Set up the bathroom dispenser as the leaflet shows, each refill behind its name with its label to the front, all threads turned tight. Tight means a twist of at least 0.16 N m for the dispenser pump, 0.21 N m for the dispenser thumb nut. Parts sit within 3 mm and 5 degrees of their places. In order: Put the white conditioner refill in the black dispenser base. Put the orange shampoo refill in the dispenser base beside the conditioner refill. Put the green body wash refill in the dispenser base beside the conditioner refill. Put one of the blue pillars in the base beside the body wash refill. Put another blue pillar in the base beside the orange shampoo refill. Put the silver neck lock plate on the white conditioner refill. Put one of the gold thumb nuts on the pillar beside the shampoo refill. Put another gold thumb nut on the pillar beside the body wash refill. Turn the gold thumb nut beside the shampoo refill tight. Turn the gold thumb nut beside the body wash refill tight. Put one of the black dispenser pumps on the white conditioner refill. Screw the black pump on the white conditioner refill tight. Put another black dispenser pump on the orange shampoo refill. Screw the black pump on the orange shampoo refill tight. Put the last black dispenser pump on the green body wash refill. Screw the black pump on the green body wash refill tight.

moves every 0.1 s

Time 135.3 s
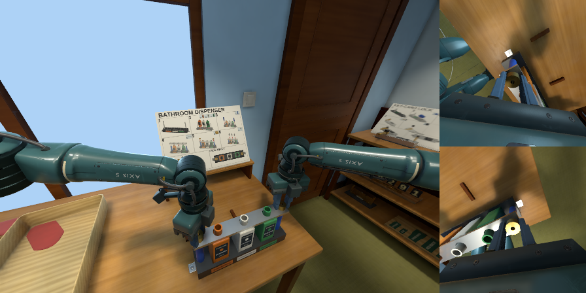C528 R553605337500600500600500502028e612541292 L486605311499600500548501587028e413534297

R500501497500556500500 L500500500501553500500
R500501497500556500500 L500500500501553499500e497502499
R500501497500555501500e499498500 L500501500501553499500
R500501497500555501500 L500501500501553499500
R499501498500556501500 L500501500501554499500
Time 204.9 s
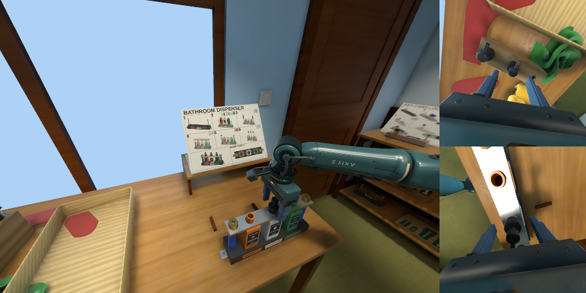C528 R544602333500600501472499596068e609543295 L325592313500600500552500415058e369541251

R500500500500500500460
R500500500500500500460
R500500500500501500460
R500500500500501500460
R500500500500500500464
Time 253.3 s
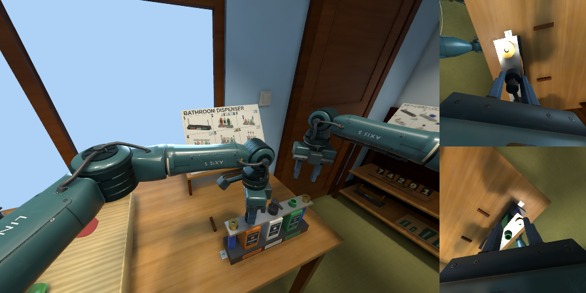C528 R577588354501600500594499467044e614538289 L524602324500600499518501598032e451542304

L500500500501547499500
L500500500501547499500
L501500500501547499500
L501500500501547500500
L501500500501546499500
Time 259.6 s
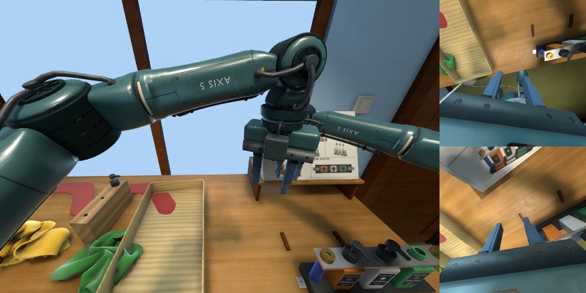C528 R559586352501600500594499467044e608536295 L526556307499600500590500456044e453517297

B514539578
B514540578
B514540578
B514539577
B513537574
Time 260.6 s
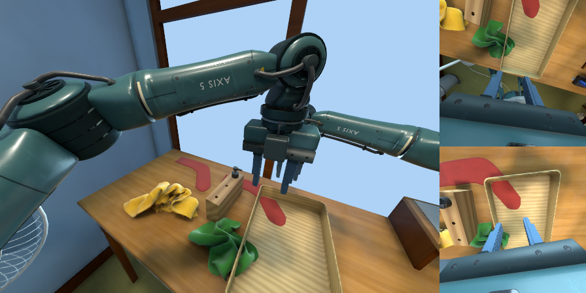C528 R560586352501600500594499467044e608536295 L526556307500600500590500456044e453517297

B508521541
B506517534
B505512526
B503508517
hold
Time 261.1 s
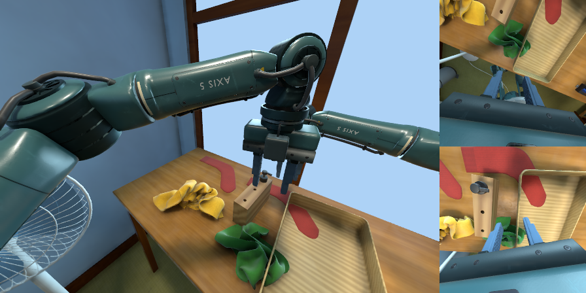C528 R560586352501600500594499467044e608536295 L526556307500600500590500456044e453517297

hold
hold
hold
hold
R498499510500504500538
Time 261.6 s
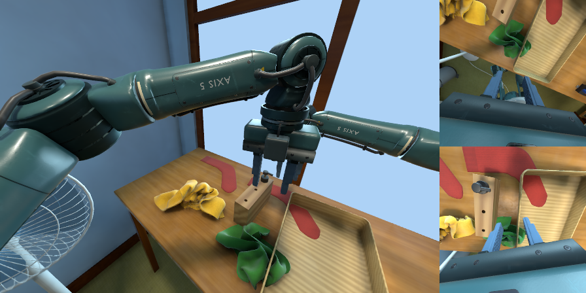C528 R559586352501600500594499467044e608536295 L526556307499600500590500456044e453517297

R497499520500508500500
R495503531500511500500
R494508537500513500500
R493510540500515500500
R493511540501515501500
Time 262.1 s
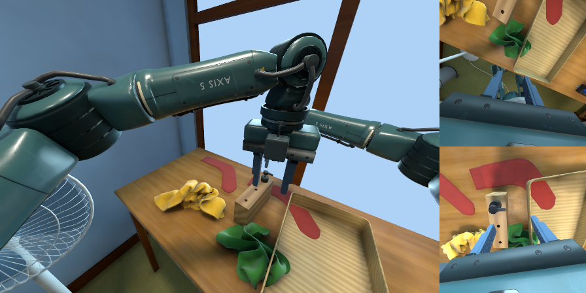C528 R557588368501600499585499448080e596537304 L526556307499600500590500456044e453517297

R493514540501515500500
R494517536501514500500
R496518523501509500500
R499516509
R501509501
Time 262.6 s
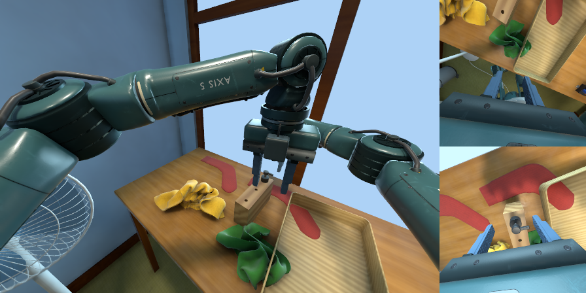C528 R555597382500600499574500433082e581542312 L526556307499600500590500456044e453517297

hold
R500500500
hold
R500502500
R500509499
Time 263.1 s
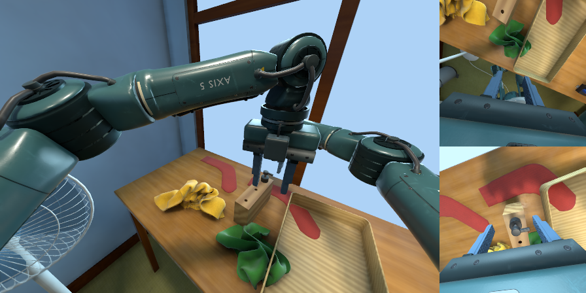C528 R555598382500600500574500433082e581542312 L526556307499600500590500456044e453517297

R500518498500501500500
R500525498
R499530498
R499531499
R500530500
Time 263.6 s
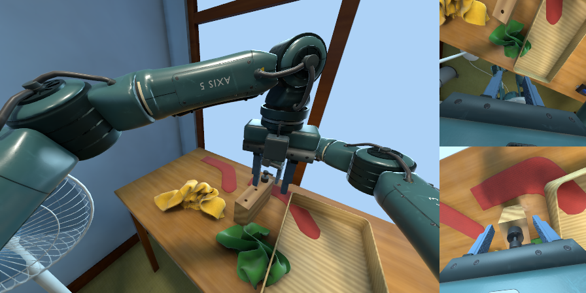C528 R555612381500600500573500432082e582548311 L526556307499600500590500456044e453517297

R500522501
R499513500
R500506500
hold
hold
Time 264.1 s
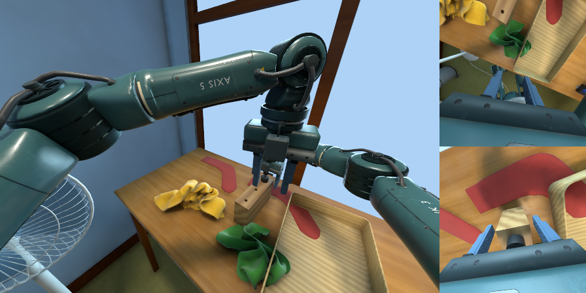C528 R555618381500600500573500432082e581552312 L526556307499600500590500456044e453517297

R500499500501500500460
R500499500501500500460
R500500500500500500460
R499500500500500500460
R499500500500500500460
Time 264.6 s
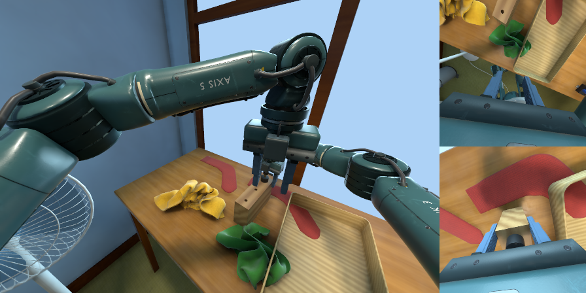C528 R555617381500600500573500432060e582551311 L526556307499600500590500456044e453517297

R499500500500500500490
R499500500500500500490
R499500500500500500490
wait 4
R496500494
R493500488
R491500481
R490501478
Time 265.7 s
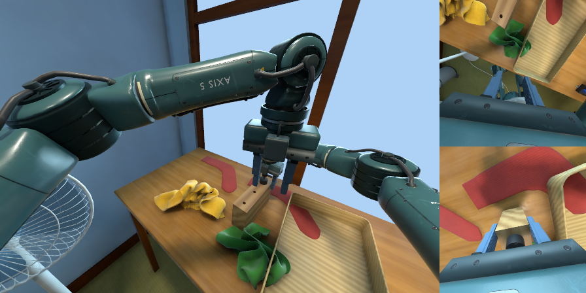C528 R552617377501600501573500432060e586551310 L526556307499600500590500456044e453517297

R489501477
R488501477
R489501477e512495495 Le500500500
R488501476499499501500
R488501476
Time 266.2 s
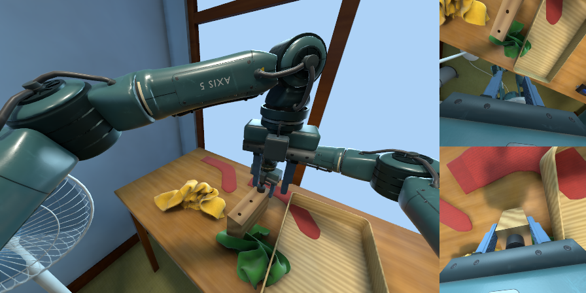C528 R546617365501600501573500432060e592549307 L526556307499600500590500456044e453517297

R488501477
R491501482
R494501488
hold
R499501498
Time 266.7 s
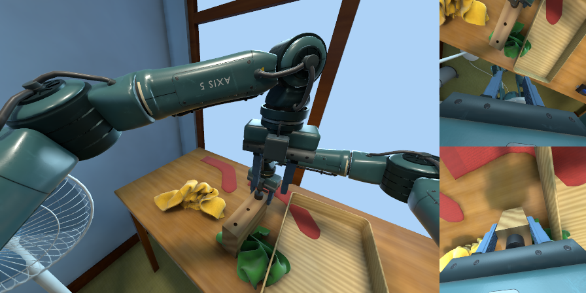C528 R542617357501600501574500432060e595548305 L526556307499600500590500456044e453517297

hold
hold
R500501499499500501516
hold
hold
hold
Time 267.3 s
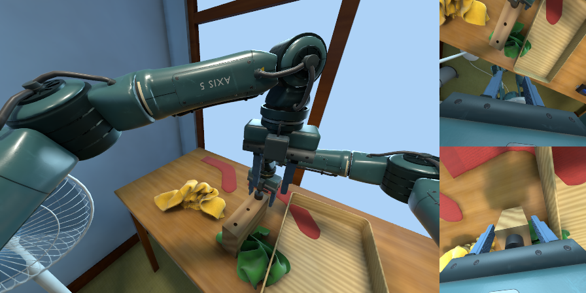C528 R542618357500600500574500432076e595548305 L526556307499600500590500456044e453517297

hold
hold
R500486501
R500472500500500500483
R499463500501498500500
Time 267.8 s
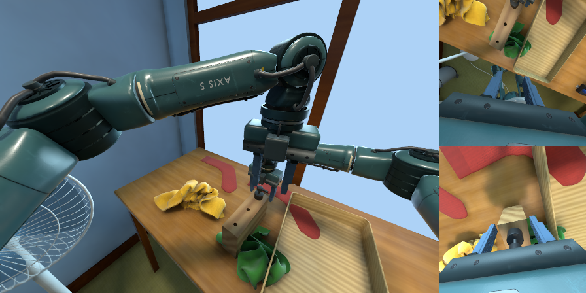C528 R542610357500600500574500433065e596546305 L526556307499600500590500456044e453517297

R499463499500495500500
R499473499500489499500
R499487499500485499500
R498494498500482500500
R498494498500481500500
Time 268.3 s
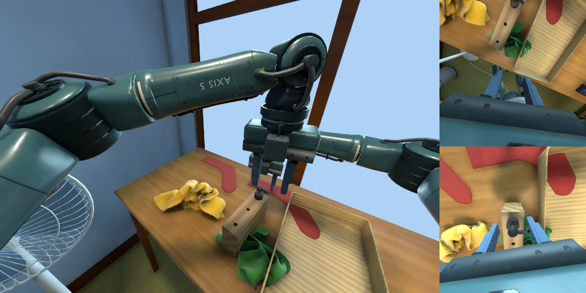C528 R541600356500600501588500453059e596541305 L526556307499600500590500456044e453517297

R498494498500481500500
R498494498499482500500
R498494498499482500500
R498494499500481500500
R498495499500481500500
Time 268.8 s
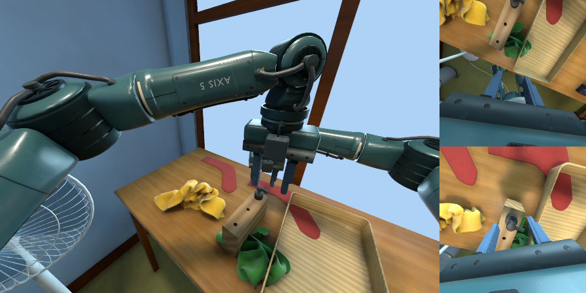C528 R540596355500600500599500486059e596541305 L526556307499600500590500456044e453517297

R498495498500482500500
R498494498500482500500
R498494498500482500500
R498494498500482500500e499494500
R498494498500482500500
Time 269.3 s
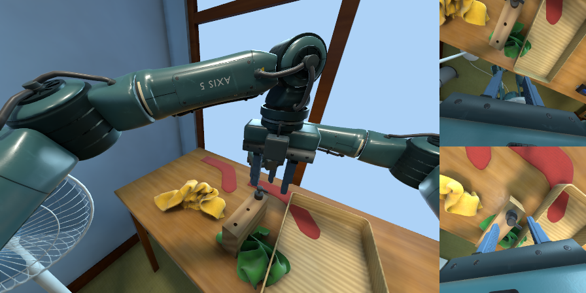C528 R539593354499600500598500519059e596539304 L526556307499600500590500456044e453517297

R498494498500481500500
R498494498500481499500
R498494499500482499500
R498495499500483500500
R499502499500488500500
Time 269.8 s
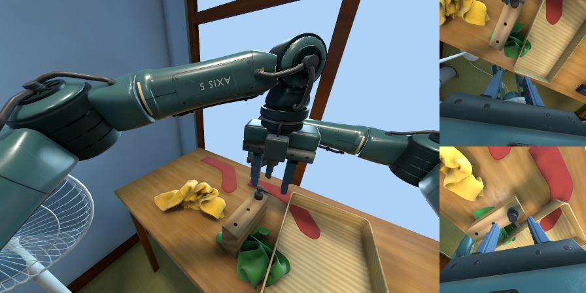C528 R538590354500600500586500550059e595538305 L526556307499600500590500456044e453517297

R500509499500494500500
R500509499
R500503500
hold
hold
R500510500
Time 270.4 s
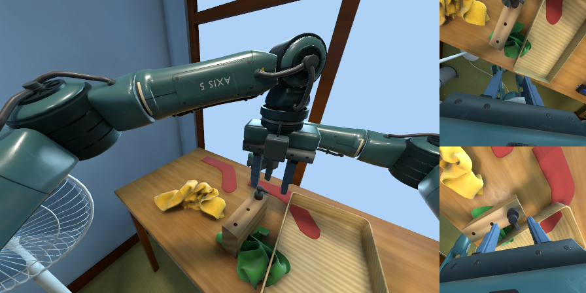C528 R538593353500600500585500553059e596539305 L526556307499600500590500456044e453517297

R500522500
R501531500499500500500
R500532500
R500526499
R500516500
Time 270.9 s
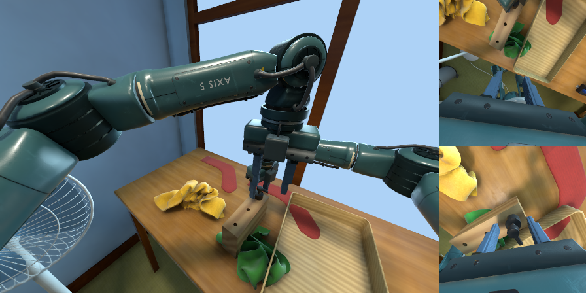C528 R538607353500600500585500553059e595545305 L526556307499600500590500456044e453517297

R500506500
hold
R500500500
R500500500500500500460
R500500500500500500460
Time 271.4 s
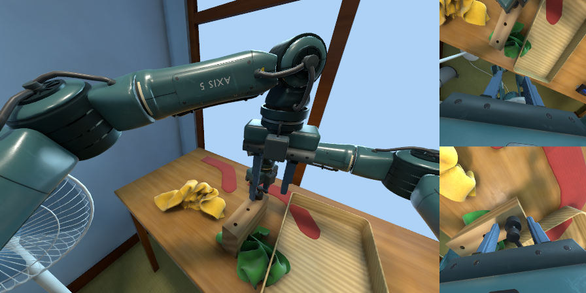C528 R538609353500600500585500553054e595546305 L526556307499600500590500456044e453517297

R500500500500500500460
R500500500500500500460
R500500500500500500460
hold
hold
hold
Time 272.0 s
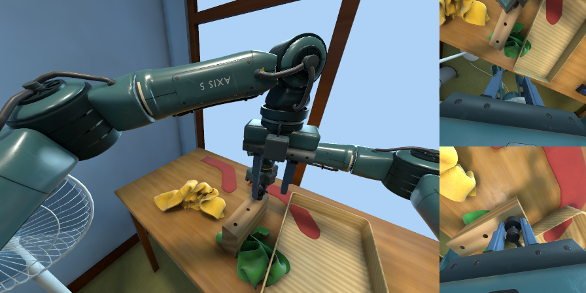C528 R538609353500600500585500553032e595546305 L526556307499600500590500456044e453517297

R500487500
R500472500
R500457500
R501450500
R503448500e499475497
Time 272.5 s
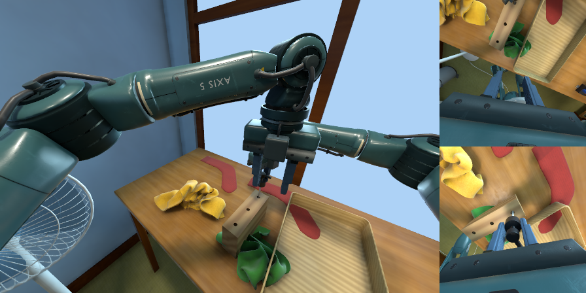C528 R539590353500600500585500553032e596540305 L526556307499600500590500456044e453517297

R508453501
R526468503
R542484504
R540495504500501500500
R527497503
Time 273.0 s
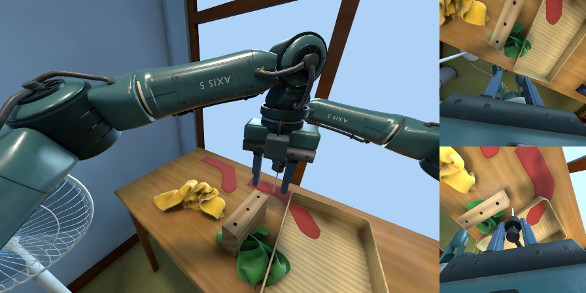C528 R554577355499600500585501552032e602534299 L526556307499600500590500456044e453517297

R512498502
R504499501
hold
hold
B499499498
B498496491
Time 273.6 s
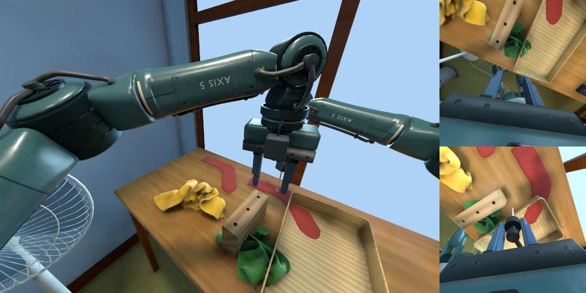C528 R556577355500600500585500552032e604534298 L526556307499600500590500456044e453517297

B496492482
B494488472
B492484462
B490480453
B488477446
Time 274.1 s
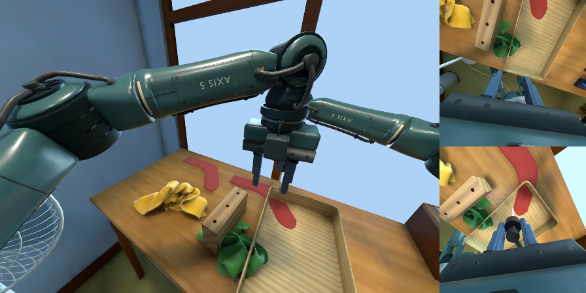C528 R556577355500600500585500552032e604534298 L526556307500600500590500456044e453517297

B486474439
B485471433
B483469428
B482468423
B481467420
